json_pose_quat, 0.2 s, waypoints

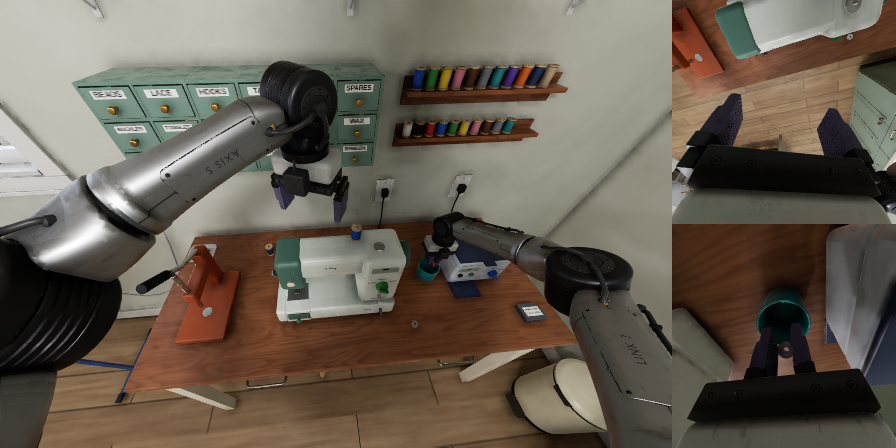R 586 -518 102, 0 0 -100, -28 -96 0, 19. L 543 -85 510, 2 -3 -100, -62 -78 1, 94. Base. Camera 237 -26 771, 67 -23 -71, -32 -95 0
{"right": {"position": [0.586, -0.518, 0.102], "rotation": [0.000, -0.990, 0.141, 0.000], "gripper": 0.019}, "left": {"position": [0.543, -0.085, 0.510], "rotation": [0.012, 0.944, -0.330, 0.014], "gripper": 0.094}, "base": [0.000, 0.000, 0.000]}

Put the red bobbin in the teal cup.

{"right": {"position": [0.586, -0.517, 0.097], "gripper": 0.000}}
